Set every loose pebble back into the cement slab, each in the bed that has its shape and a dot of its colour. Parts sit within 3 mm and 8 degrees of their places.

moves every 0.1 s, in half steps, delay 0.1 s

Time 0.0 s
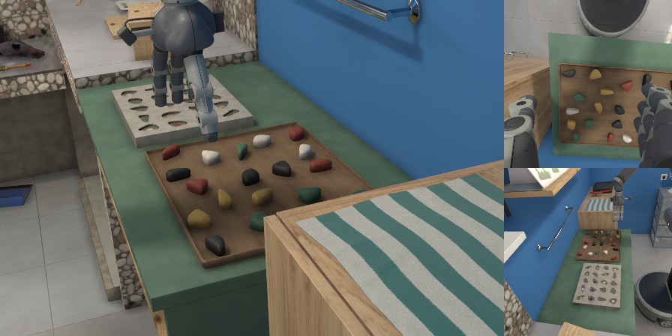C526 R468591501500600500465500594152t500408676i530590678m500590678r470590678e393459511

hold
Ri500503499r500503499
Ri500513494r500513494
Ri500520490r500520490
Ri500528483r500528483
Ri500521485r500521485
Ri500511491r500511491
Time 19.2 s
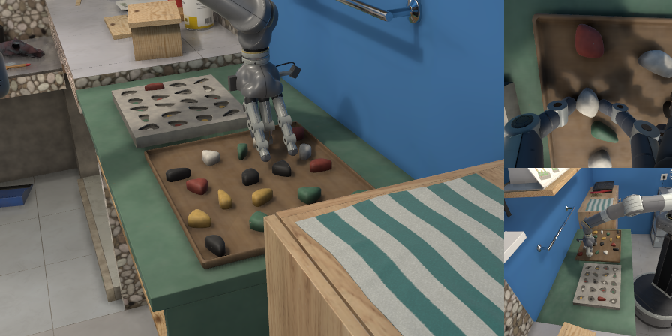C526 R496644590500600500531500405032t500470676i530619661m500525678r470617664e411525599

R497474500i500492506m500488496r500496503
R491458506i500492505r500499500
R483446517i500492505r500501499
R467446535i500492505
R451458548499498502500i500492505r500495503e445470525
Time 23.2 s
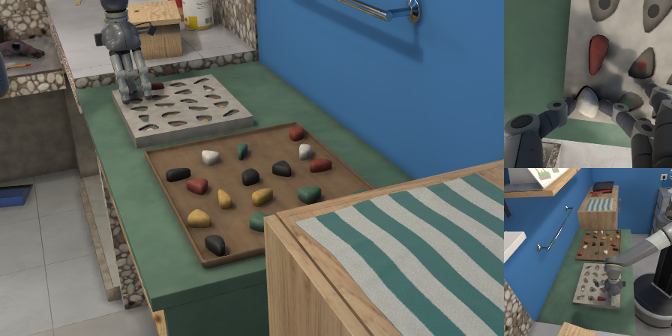C526 R407639676500600500542500409034t500469676i530594677m500526678r470596676e341526617

R500500500t500496500m500505500
R500492500t500489500i500515492m500513500r500514492
R501482498t500489500i500520489m500514500r500520488
R507470487500498500500t500495500i500523485m500507500r500520487
R516462474500494500500i500515489m500501500r500515489
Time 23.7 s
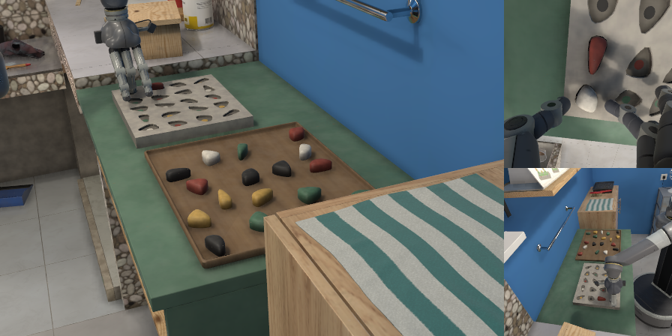C526 R408637676500600500541500409056t500459676i530610668m500539678r470611668e341525617

R529464452500486500500t500502500i500511492r500510492
R541470429500476500500i500506495r500507495e509450487
R553480405500466500500t500501500i500504497m500499500e522446486
R563490392500458500500r500501499e539442484
R567496386499454502500r500501499e554442482
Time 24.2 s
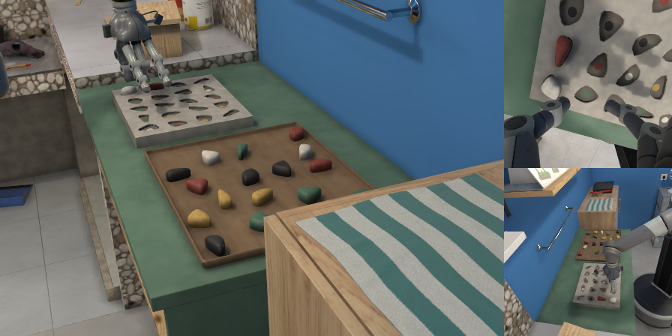C526 R419629657500600501561501420055t500460676i530625657m500538678r470623658e343512614

R567498383497454500500
R566498385498454499500
R566500385498456499500
R568500384497456500500
R567500386499454502500
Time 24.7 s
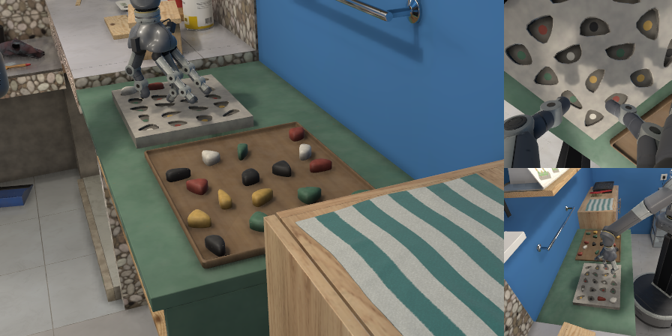C526 R437629626500600501589500454054t500460676i530625657m500538678r470623658e361497607

R566498385500454500500e581468462
R566498385498456499500
R565502386498456499500
R567506386500454500500
R562516390500456500500
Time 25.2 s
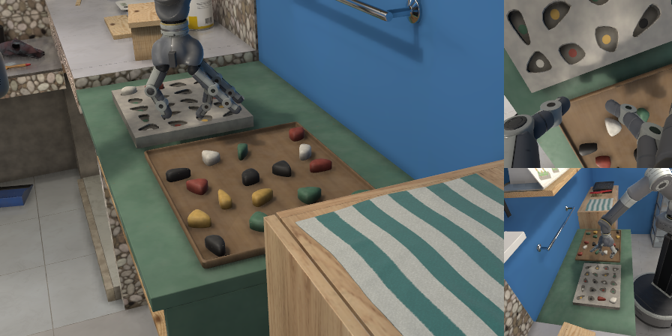C526 R455629594500600501600500496054t500460676i530625657m500538678r470623658e385488596

R556522402500460500500
R545528424498468499500
R534532443498476499500
R520528465498486499500
R510518483500494500500
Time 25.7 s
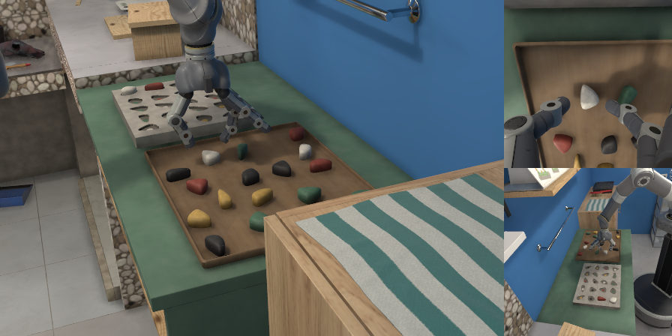C526 R468636572499600500596501528054t500460676i530625657m500538678r470623658e407489583

R502508494
R501502498
R500500500
hold
R500502500t500504500m500496500r500501499
R502516501t500505500m500495500e503514510
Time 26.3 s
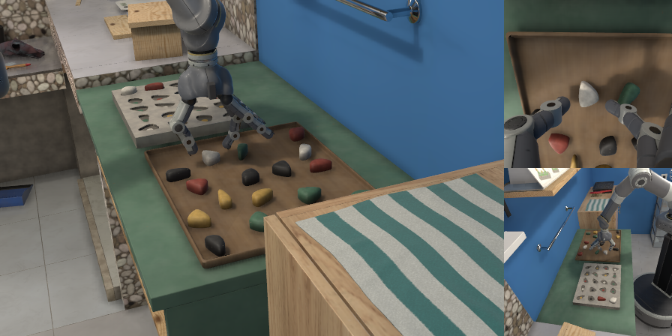C526 R469638571499600500596500529054t500460676i530625657m500538678r470623658e410491582

R500532503500500497500m500495500
R500532503t500505500m500495500
R500520500t500505500m500495500r500502498
Rt500505500m500495500
Rt500505500m500495500
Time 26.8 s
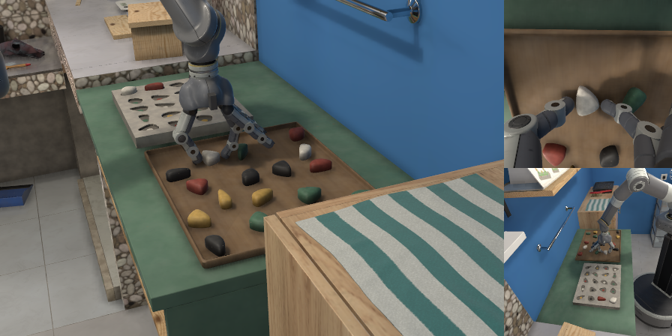C526 R469644571500600500596500529039t500467676i530625657m500530678r470622659e412495584

Rt500505500m500495500
Rt500505500m500495500
Rt500501500m500497499
Rt500504498i500498502m500492497r500500499
Rt500506498i500493506m500488496r500496503
R500496500t500507497i500491508r500493506
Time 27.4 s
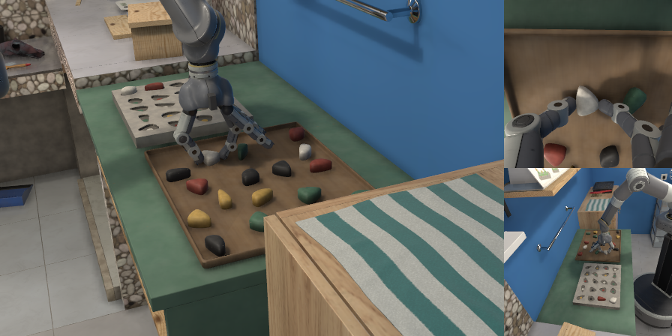C526 R469644571501600500596499529032t500470676i530624658m500526678r470620661e412495584

R500486500t500508498i500491507m500488497r500493505
R499472502i500491506r500495503
R493456507500498500500i500494505r500496503
R486446517500492500500r500493504
R472448532499478502500
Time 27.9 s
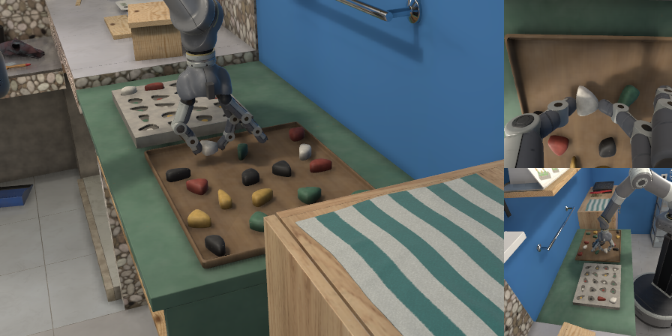C526 R468637572501600500595499530031t500471675i530608670m500526678r470610669e409491583

R458458544499464502500i500499501m500488496r500496502
R448472559500448500500i500496502r500495502
R438486569500438500500i500496502r500494503
R436494572499432502500
R434498571499432502500i500496502r500494503e462486512
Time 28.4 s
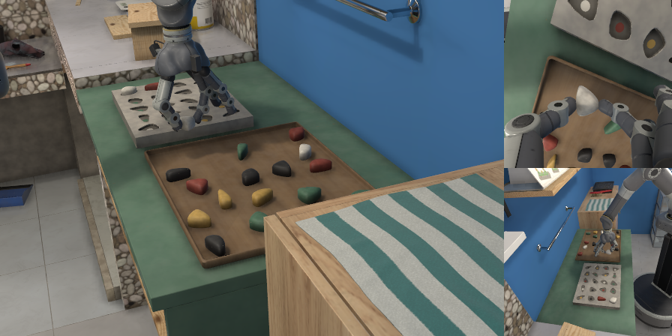C526 R455629587501600501573499569031t500471676i530605672m500526678r470600674e397480582

R436502572500434500500i500495503
R436504572500434500500
R439508567500436500500
R444510561500442500500
R455514549502452501500
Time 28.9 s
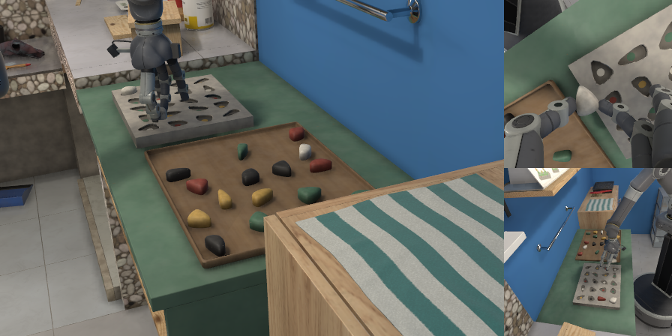C526 R437630606501600500518500598031t500471676i530600675m500526678r470595676e388478585

R467516535502464501500
R482514522500478500500
R490510510500490500500
R495516504
R500524500
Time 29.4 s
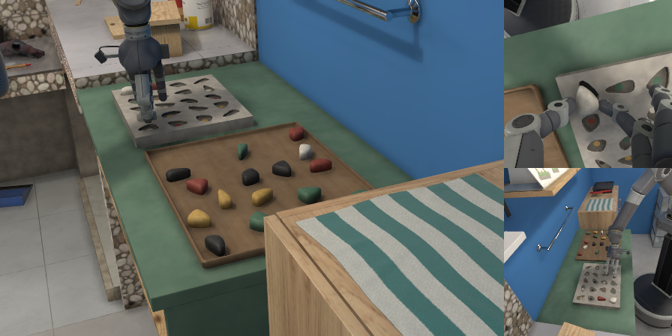C526 R431634614500600500493500600031t500471676i530600675m500526678r470595676e387479588

R503522500
R500516500
hold
R500500500500498500500
hold
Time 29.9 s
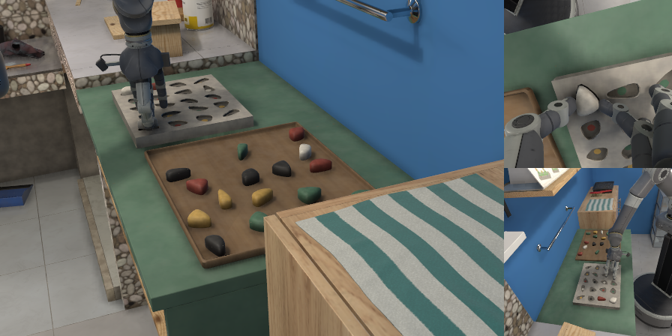C526 R431638614500600500493500600031t500471676i530600675m500526678r470595676e389482589

hold
R500506500t500506499m500491498
R500508500500502500500t500502499m500497499
R501506498t500499500m500501500
Rt500498500m500502500
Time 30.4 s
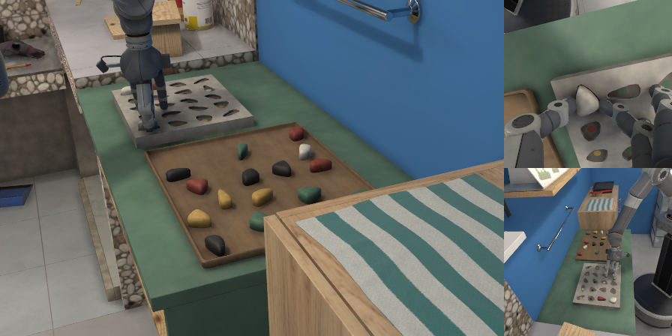C526 R431639614500600500493500600033t500470676i530600675m500526678r470595676e390483590

R500502500t500497500m500503500
R500500500t500496500m500503500
R500494500m500503500
R501484498t500498500
R503470490i500511493m500502500r500513493
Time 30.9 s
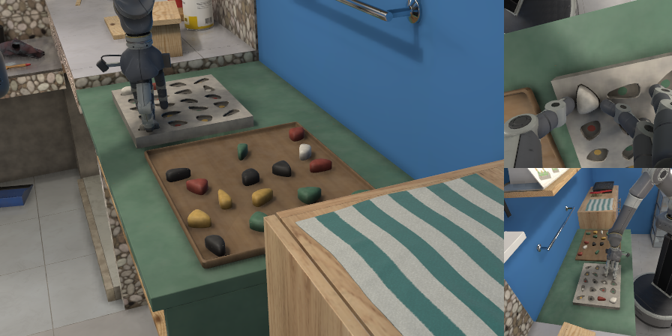C526 R431638614500600500494500600040t500467676i530600675m500530678r470595676e390483589

R506462477500498500500i500514491r500519489
R513464455500496500500i500515490r500523486
R522470435500494500500i500515489r500516489e511470461
R529480415499492502500i500512491r500511492
R531490402499490502500r500506495
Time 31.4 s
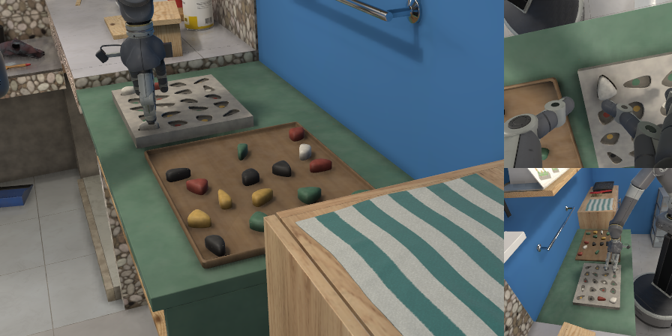C526 R435629602500600501490499599042t500466676i530619662m500531678r470620661e390475582

R533498396500488500500i500503497
R533500396500488500500i500501499r500502498
R533502396498490499500i500502498
R532506400498490499500i500504496r500501499
R530514403499490502500r500503497
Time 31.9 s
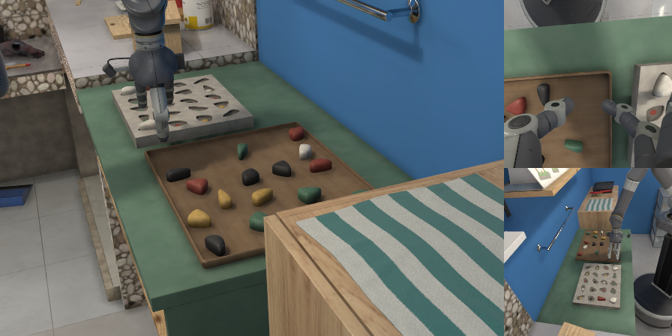C526 R444629574501600500479500598042t500466676i530622660m500531678r470622659e402470565

R527522411499490502500
R523530428500492500500i500504496
R517534448
R509528470498498499500
R503518485498498499500
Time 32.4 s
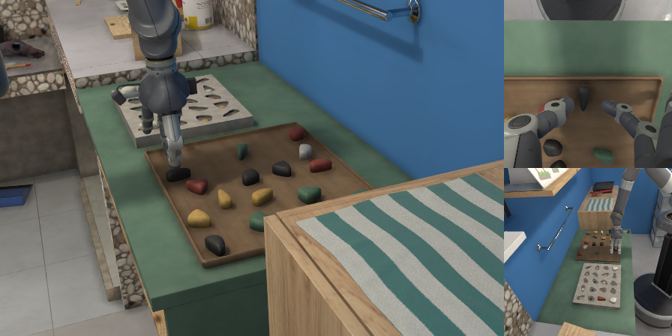C526 R450636554500600500472500596042t500466676i530622660m500531678r470623659e416474552

R501510496
hold
hold
R500498500
hold
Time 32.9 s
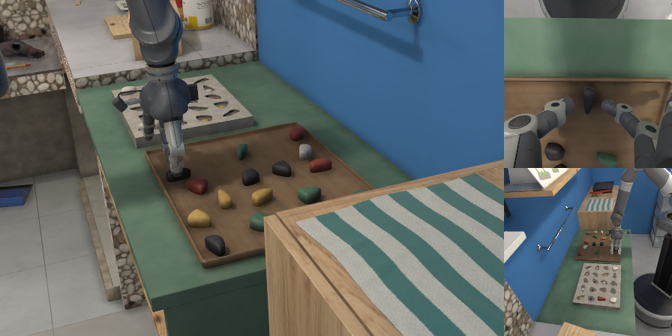C526 R450638553500600500471500596042t500466676i530622660m500531678r470623659e418476551

hold
R499518502t500504500i500503497m500495500r500502498
R498532503502498501500
R499530502t500504500m500495500
R503520500t500504500m500495500
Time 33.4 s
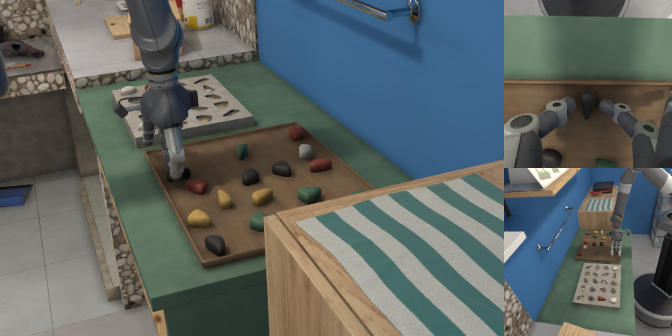C526 R450642553500600500471500596035t500469676i530621660m500528678r470622660e421478551

R500510500t500504500m500495500
Rt500504500m500495500
Rt500504500m500495500
Rt500504500m500495500
Rt500504500m500495500
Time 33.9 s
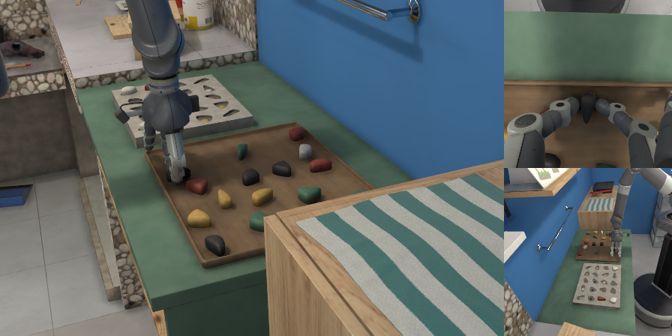C526 R450644553500600501470499596023t500475675i530621660m500521678r470621660e423480550

Rt500504501m500495500
R500498500t500501500m500498499
R500494500t500503499i500502498m500494497r500502498
R500486500t500506497i500498501m500489495r500498502
R500474500t500507497i500494505m500488495r500494505e476482510
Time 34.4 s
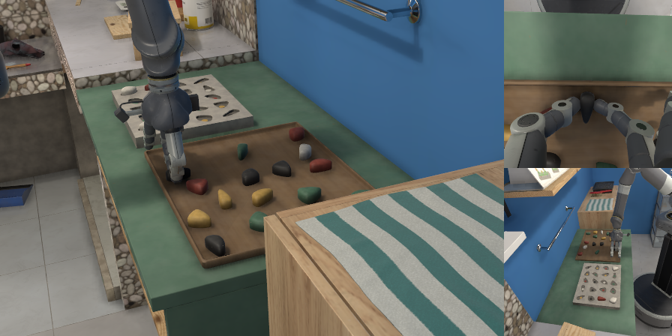C526 R450643553500600501471499596018t500476676i530620661m500518678r470621660e423480550

R503458507500502500500t500507497i500493505m500488496r500492506e461472516
R506446519500508500500i500495504r500491506e454466519
R513448534500524500500i500496503r500493505e453472531
R518458547499540502500i500494504r500492505e457486546
R524472562499554502500i500497502r500492505
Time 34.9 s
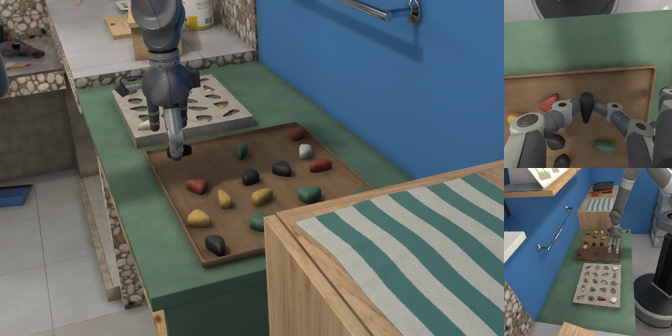C526 R452631558500600501483499599017t500477675i530611668m500517678r470610669e413473554

R527486571499566502500
R529496573498572499500t500507498i500498501m500489496r500495503
R530500575498572499500
R528500574500570500500
R528500574500570500500i500497502r500498501
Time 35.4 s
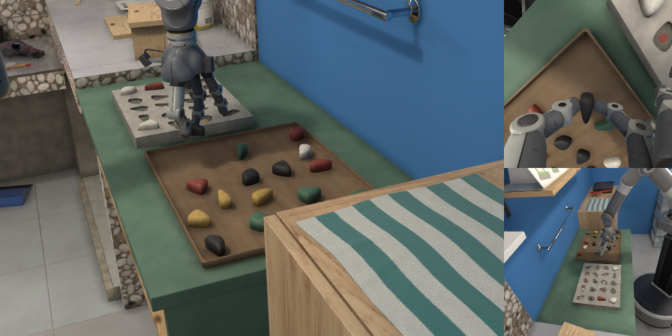C526 R460629578500600500546500589017t500477675i530606672m500517678r470601674e404477572

R530500575501570498500e474542567
R530500575501570498500e473546565
R528500574500572500500i500499500r500499500e477548560
R529500573500572500500e479550554
R531500574501570498500r500499500e481554550
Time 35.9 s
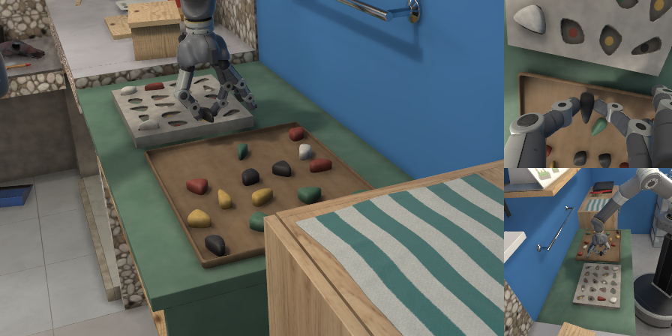C526 R468628599500600500592501540017t500477675i530602673m500517678r470599675e398489590

R529500573501570498500i500497501r500497501e482558546
R530502575501572498500
R528504574501570498500i500495502r500497501
R527508569501568498500i500495502
R524512562501564498500
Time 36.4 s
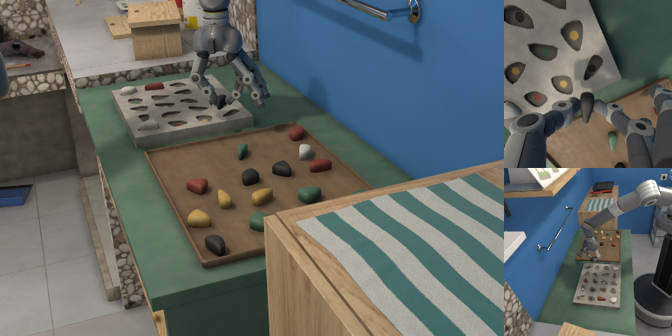C526 R476629619500600499596500473017t500477675i530598675m500517678r470595676e393506603

R521516550501552498500
R515516538501538498500
R509512521503522500500
R505510511503510500500
R503518502501504498500
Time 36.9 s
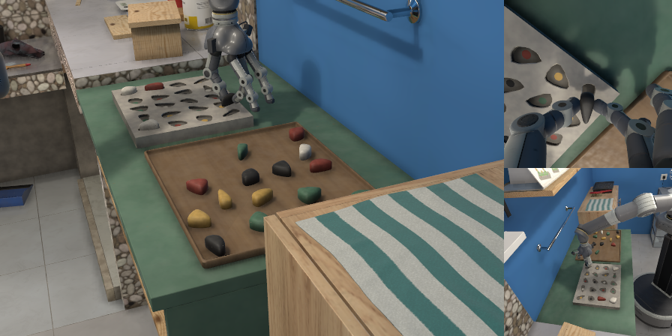C526 R480633630500600500580500439017t500477675i530595676m500517678r470595676e394519607

R502524501
R500522500
R500514500
R501506498
hold
